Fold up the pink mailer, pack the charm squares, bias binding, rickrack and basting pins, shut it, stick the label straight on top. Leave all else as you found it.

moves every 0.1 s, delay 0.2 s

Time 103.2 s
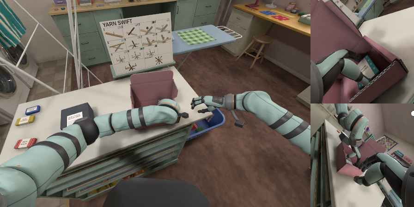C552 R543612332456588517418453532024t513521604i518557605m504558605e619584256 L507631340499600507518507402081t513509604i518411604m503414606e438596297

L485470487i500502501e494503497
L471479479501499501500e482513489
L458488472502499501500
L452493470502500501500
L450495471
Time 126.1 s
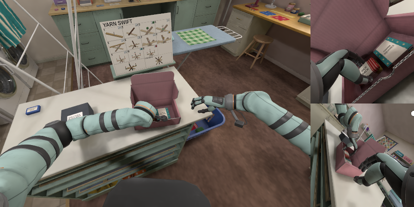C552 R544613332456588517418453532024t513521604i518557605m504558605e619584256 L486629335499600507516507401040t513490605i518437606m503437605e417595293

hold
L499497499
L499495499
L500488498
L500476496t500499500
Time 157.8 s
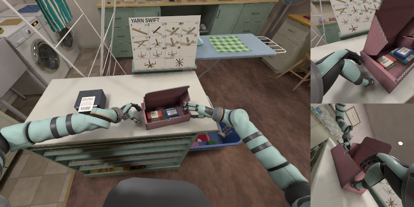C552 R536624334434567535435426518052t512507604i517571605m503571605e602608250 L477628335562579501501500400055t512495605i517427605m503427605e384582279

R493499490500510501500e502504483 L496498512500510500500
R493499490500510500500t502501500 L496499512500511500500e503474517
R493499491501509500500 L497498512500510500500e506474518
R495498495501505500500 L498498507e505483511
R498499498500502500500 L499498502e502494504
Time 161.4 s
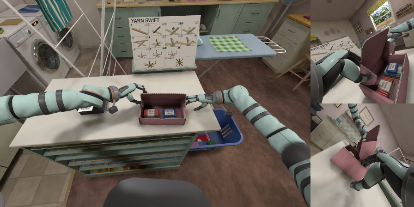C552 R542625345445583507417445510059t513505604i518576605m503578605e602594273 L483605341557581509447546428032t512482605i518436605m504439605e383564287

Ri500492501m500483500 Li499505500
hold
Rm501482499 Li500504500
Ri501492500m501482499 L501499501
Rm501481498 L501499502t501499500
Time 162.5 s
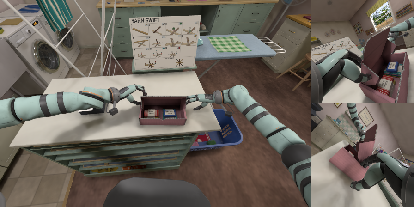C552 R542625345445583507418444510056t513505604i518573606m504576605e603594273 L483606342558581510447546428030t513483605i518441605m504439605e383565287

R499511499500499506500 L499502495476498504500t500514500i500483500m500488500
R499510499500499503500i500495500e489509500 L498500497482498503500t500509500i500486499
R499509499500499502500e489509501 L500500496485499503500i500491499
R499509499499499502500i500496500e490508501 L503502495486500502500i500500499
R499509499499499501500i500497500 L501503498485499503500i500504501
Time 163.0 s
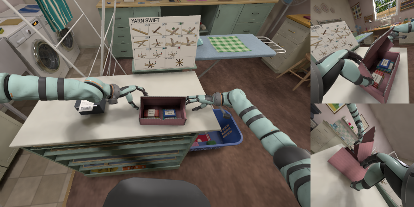C552 R541625345435576508425435508054t513505604i518571605m503573605e599597273 L482607339554583484448517416059t513496605i518422605m503426605e388545294

Ri500498500 L499501502482499507500
L499500503478500511500e573451513
Ri500499500 L501502500476501512500e547481508
Ri500499501 L501505500476501511500e531499508
L500506500476500510500m499501500e524508509
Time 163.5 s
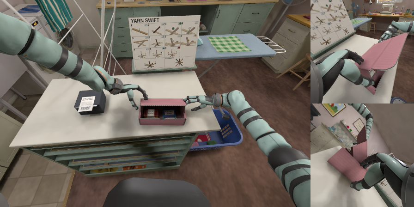C552 R540626345431572508428431507054t513506604i518571605m503573605e596599273 L482608338548578460449488415059t513497605i518425606m504424605e418514304

Ri500499501 L500505500480500509500e520508507
L500503499489500506500e512505504
Ri501500500m500481496 Lm498502500
hold
hold
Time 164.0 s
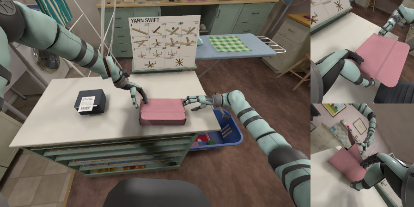C552 R540626345432572508428431507055t513506604i518572606m503574606e596599273 L482609337535566433454450427059t513497605i518425606m504425605e430515308

R500500499t500496501i500505500m501485498e498502499
R501493499t500490500i500512499m501491499e499502499
R500485501498502496500t500486499i500519498m501500501e504498499
R498478502497505495500t500488499i500513499m500516502
R492478500494510490500m499521501 Lm499498501
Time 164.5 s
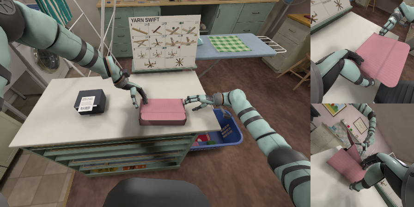C552 R540624345433574507426433508060t513499605i518580605m504565604e596600271 L482609337535566433454450427058t513497605i518425606m503428605e430515307

R486480499491515486500m499517499 Lm500497501
R483482499489518484500m500510499
R481483500488520482500m500505499 Lm500496501
R480485500488520482500 Lm500496500
R480487500488521484500e503468522
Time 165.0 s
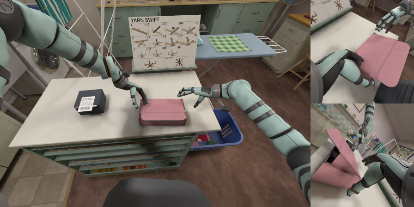C552 R535614346455589508418456537081t513490603i518589604m503588606e604593270 L482609336535566433454450427058t513497605i518425606m503427605e430515307

R480491501486522485500e492474526 L500500499m500495500
R479495502485522486500
R478498503484522488500
R478499503484522489500
R478500503484522488500 Lm499495501
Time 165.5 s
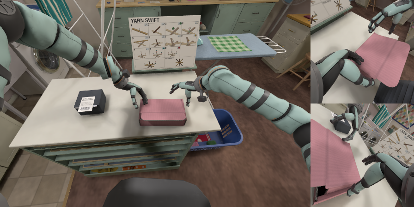C552 R525610346485599495433493574081t513490603i518589604m503590605e604577283 L482609337535566433454450427058t513497605i518425606m504426605e430515307

R478501502483523488500
R478500502483523488500
R480500502485521489500 Lm499496500
R487499501492513493500 Lm499496500
hold
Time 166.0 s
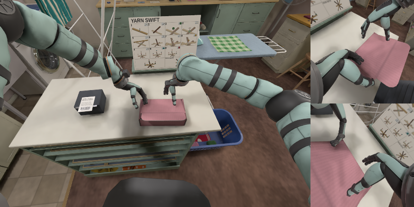C552 R513611347499594467472531591081t513490603i518589604m503590605e586566299 L482609336535566433454450427059t513497605i518425606m504425606e430515307

hold
hold
R501499499
hold
hold
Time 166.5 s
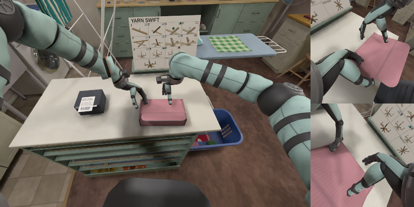C552 R511611347500593463480536591081t513490603i518589604m503590605e579563302 L482609336535566433454450427059t513497605i518425606m503425605e430515307

Lm499497500
hold
Lm499498500
R500500499499500500500
R498505498498501500500
R496510497498502499500
R496511495500501499500
R497509494502501499500
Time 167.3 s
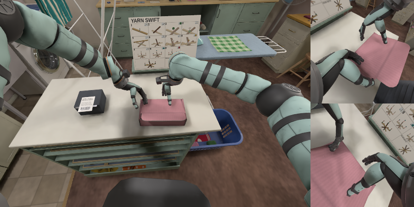C552 R511613347500592461481538591081t513490603i518589604m503590605e579563302 L482609336535566433454450427059t513497605i518425606m503425605e430515307

R499508494504501500500 Lm500498501
R500508494508500500500
R501508493515500500500
R501507493518500500500 Lm500502500
R500504495512500500500
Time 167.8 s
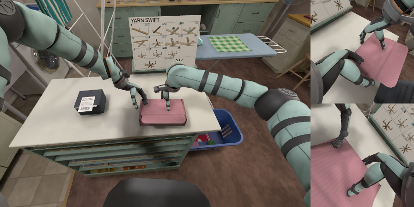C552 R510619345500595470482530594081t513489603i518589604m503590605e580567301 L482610336535566433454450427060t513497605i518425606m503423606e430515307

hold
R500500498
hold
hold
Rt501501500
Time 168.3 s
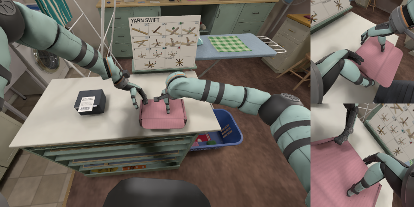C552 R510621344500599484483516597081t512489603i518590604m503590605e583570299 L482610336535565433454450427059t513497605i518425606m503425606e430515307

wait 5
Rt501501500i499499500
Rt501502500
hold
Rt501503500
Rt501504501
Rt501505501i500499500
Ri500498500
Ri500497501
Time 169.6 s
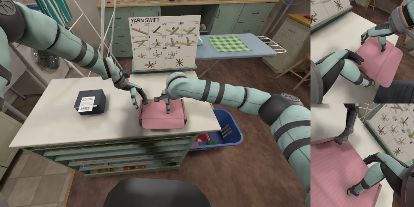C552 R510621344500599484482516597081t513491602i517590604m503590605e583570299 L482610336535565433454450427059t513497605i518425606m503425606e430515307

Ri500496501
Rt500503501i500494502
Ri500493502
Ri500492502
Ri500492502
Ri500493502
Ri500493502
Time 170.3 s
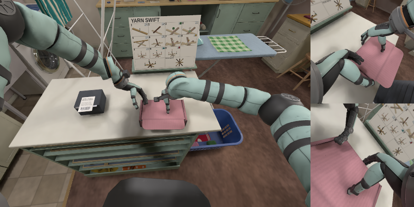C552 R510621344500599484482516597081t513492603i517584605m503590605e583570299 L482610336535565433454450427059t513497605i518425606m503425606e430515307

hold
Rt500502500
hold
Ri500497500
Rt499502500i500498500
Ri500499500
hold
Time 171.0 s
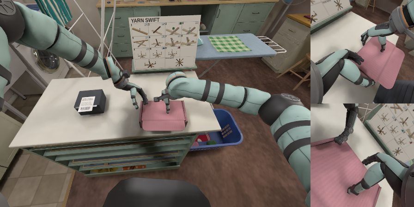C552 R510621344500599484482516597079t513493603i517580606m503590605e583570299 L482610336535565433454450427059t513497605i518425606m503425606e430515307

hold
Ri500499500
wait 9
Ri500498500
hold
hold
Ri500497501
Ri500496501
hold
Ri500498500
hold
hold
hold
Rt500501500
hold
Ri500497501
hold
hold
hold
R500499498 L493493492504501499500t500497500i500502500m500504500e486495495
R500499497i500498500 L488488484509503498500i500503500m500505500e471489489
R500499497 L490492479518506497500t500497500e462494487
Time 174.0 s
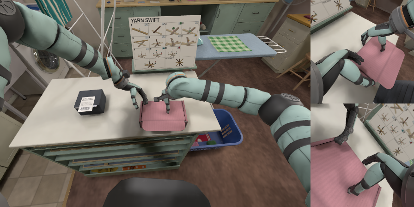C552 R510621344500599484483516597079t513493603i518580606m503590605e583570299 L482610336535565433454450427059t513497605i518425606m503425606e430515307

R500499497501500500500 L495498477526509495500t500497500i500503500m500504500
R500499497 L497503476530511494500t500497500i500503500
R501499497 L498504476532511493500t500497500i500503500
L499505476533511493500t500499500i500500499m500502500
R500499497 L498506477533511494500t500493499i500504499m500503499
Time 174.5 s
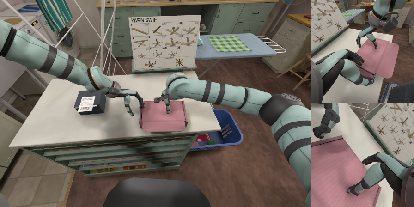C552 R510621343500599484482516597079t513493603i518580606m503590605e584570299 L478608327534584458441484421050t513493605i517429606m503431606e408514299

Ri499498500 L498506477533511494500t500500499i501500500m500501500
R501499497501500500500 L499506476532511493500t500493499i500505500m500502499
R502499497i499498501 L504507477529510494500t500501500i500500501m500498500
R502500497i500497501 L513507479524508495500
Ri500498501 L532505483514504497500i500498500m500498500e515530517
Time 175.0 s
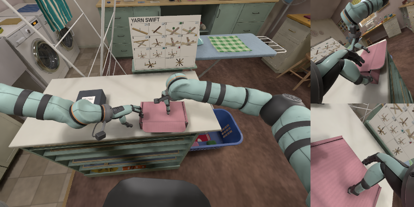C552 R510621342500599484482516597079t513493603i517580606m503590605e584570298 L477612317539592502428532439044t513489604i518432605m503433605e382541287

R501499498i500499500 L548505487505501500500e538522538
R502499498501500501500 L557505489501499502500e551520544
R502500497t501501501i501500500 L554504489499498502500t500501500e553520537
L533502492e534513521
Rt501501500i501498500 L511500496
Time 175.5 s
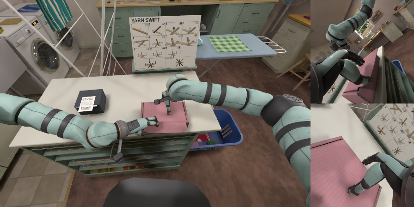C552 R511621342500599485483514597079t513494603i516581606m503590605e585570298 L496616308544586525425551457046t513490604i518432605m503432605e394557297

R498498498 Lt498497500
hold
Rt501500500
Ri501496501 Lt497497500
hold
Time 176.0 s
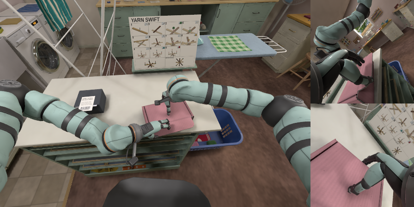C552 R511621341500599486483514597079t513495603i517583605m503590605e585570298 L504616306543587525425550456046t514491604i518432605m503432605e402561303

Ri501495501
Lt497497500
Ri500494501
hold
Ri500493501 Lt496498500
hold
Ri500492502
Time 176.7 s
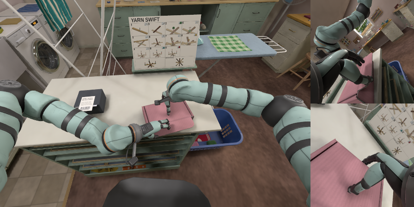C552 R511621341500599486483514597079t514495603i518582606m503590605e585570298 L504616306543587525425550456045t514489605i518432605m503432605e402561302

hold
Lt496497500
Rt500498501
Rt499496501i500493501
Rt499496500
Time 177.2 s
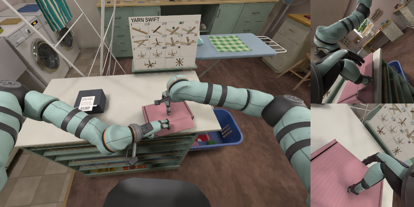C552 R511621341500599486483514597079t514494603i518581606m503590605e585570298 L504616306543587525425550456046t513490605i518432605m503432605e402561302

Rt499497499i500494501
Lt495497499
Ri500495501 L500499496
L500500489
Ri500496500 L499503483
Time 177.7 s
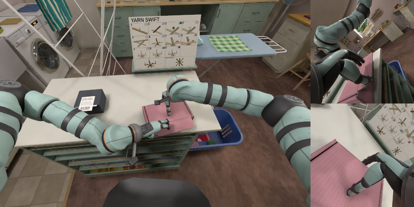C552 R511621341500599486483514598081t513490603i517581606m503590605e585570298 L504616306543587525425550456045t513490605i518432605m503432605e402561302

Ri500498500 L497507481501501500500
Ri500500499 L496510482t502501500e499512495
Ri500501500 L497512486t504502500
Rt500502501i500500501 L498514492
Ri500505500 L498517497
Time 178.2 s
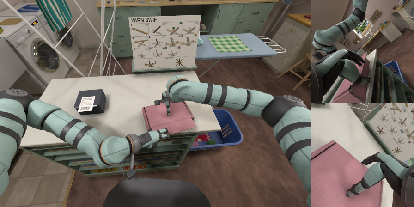C552 R511621341500599486482514597081t513488603i517578606m503590605e585571298 L503620298543586525425550457043t510488604i518432605m503432605e401567301

Ri500508498 L499513501
Ri500508497 L498505506
L496500507
R500498501t501501500i501505498 L493499507
R500499502i501505499 L491498505
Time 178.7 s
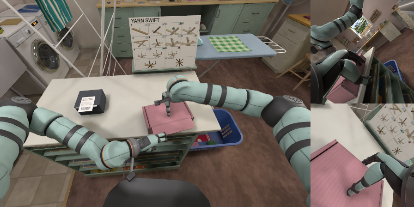C552 R511621341500599486482514597081t513490603i517585606m503590605e585571298 L502627298543586525425550457045t512489604i518432605m503432605e400572298

R500499501 L491498505e493491499
R500498501t499499500i501504499 L491499505
R501499502t499498499i500501500 L491499505
R501499502 L491499505
R500499502t499499499 L491499505m500501500
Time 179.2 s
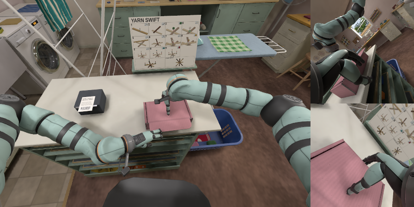C552 R510621343500599486482514597081t514491604i518591604m503590605e585570298 L497627301543586525425550457045t512489604i518432605m503431605e396568297

R500499502 L491499505
R501498502i500499500 L491499505
R501498502i500498501 L492499505
R500499502t500500501 L492499506
R500499501 L494499504m500500501
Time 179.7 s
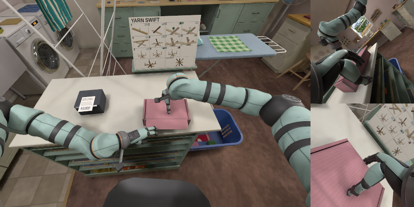C552 R511621344500599486483514597081t513490603i518590604m503590605e584570298 L492627305543586525425550457045t512489604i518432605m504432605e391565294

Ri500497501 L497499501
hold
Lm499500500
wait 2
Ri501497501
hold
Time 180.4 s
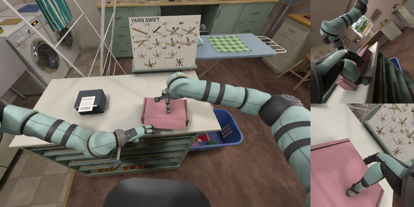C552 R511621345500599486483514597081t513489603i517590604m503590605e584570298 L489627306544586525425550457044t512489604i518432605m504432606e389564292

Lm499499499
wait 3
L501498499
R500498499500501500500 L503494496500501500500
R501498498500502500500i500497501 L506489493500502500500e504492506
R501499498501502500500 L511485495500504500500m500499501e509487511
R501499498501502500500i500497500 L517483500499505500500
R501499499501502500500 L520487507m501500500
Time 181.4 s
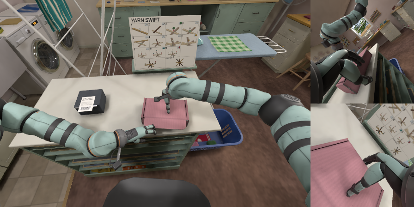C552 R511621345500599486485514598081t513488603i518588604m503590605e584570299 L491624304544586524424550459045t512489604i518432605m503432605e390562293

R501499499501503500500t501502501i500497500 L521494511500502500500
R501499499501503500500i500496501 L518502511
R501499498501502500500t501503501i499496501 L513508509
Ri499495502 L506511505
Rt501503501i499494502 L502512502
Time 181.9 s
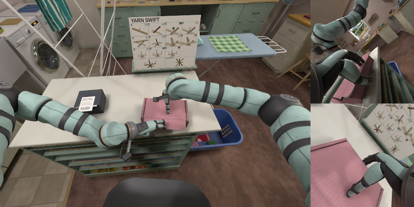C552 R511621345499599487489513599081t512488603i518585605m503590605e583570298 L501621309545587521422550462045t512489604i518432605m504432605e398559300

Ri499493502 L500512503
L500513506e504507501
Ri500493501 L501513509m499502502
Ri500492501 L501509510
L500501502
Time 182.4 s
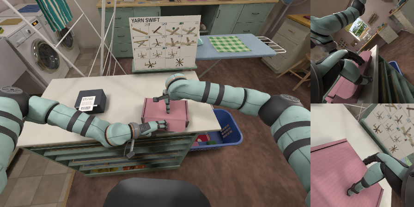C552 R511621345499599488490512599081t513490603i517584605m503590605e584570299 L502627312546586522422551463045t512489604i518432605m505430604e400564301

L499495493
Ri500491502 L499490487m498502502
Ri500490502 L499488483m498502501
L499489480
R500498499498501500500i501495501 L499491479m500501499
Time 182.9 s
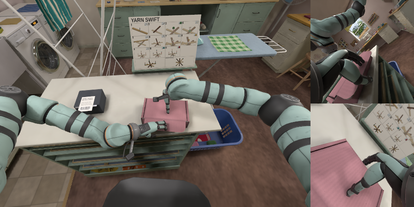C552 R511621345499599487490513599081t513489603i517581606m503590605e583570298 L502625309546586522422551463045t512489604i518432605m503432606e400564300

R501495502490501501500 L499494485m501499499e501497501
R501492504482500501500t500502500 L500496492e502497502
R500493503486499501500i500499500
Ri500501500
hold
